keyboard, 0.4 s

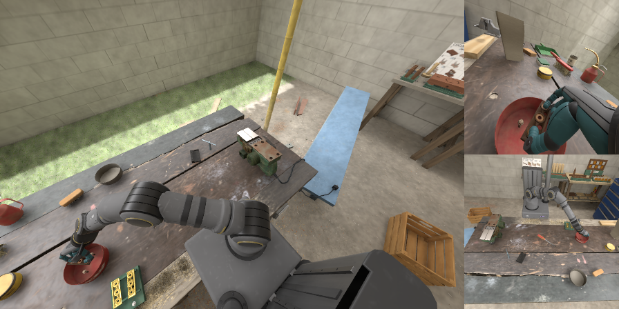R -558 693 46, 1 90 -43, -100 0 -2, 27, tips 15 13 91, 13 66 92, 5 38 52. Base. Head -38 52. Camera 1559, 0 78 62, 100 0 0

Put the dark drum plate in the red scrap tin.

> f40 x15
